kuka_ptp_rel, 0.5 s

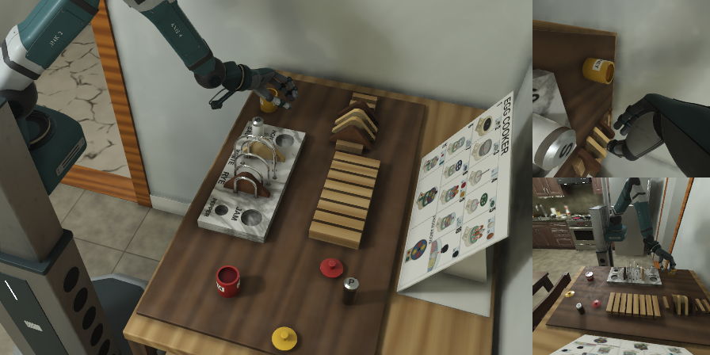R joints 49 41 114 -38 -68, 458 -493 117, -2 -83 -56, 100 -2 0, 21, tips 15 29 125, 22 64 125, 4 64 125. Torso joints 715. Base. Camera -651 -806 1066, 64 22 -73, 32 -95 0

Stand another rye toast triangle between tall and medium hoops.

PTP_REL {A1 0.55, A2 15.19, A3 -26.98, A4 11.00, A5 -1.60}
GRIP(20.8)
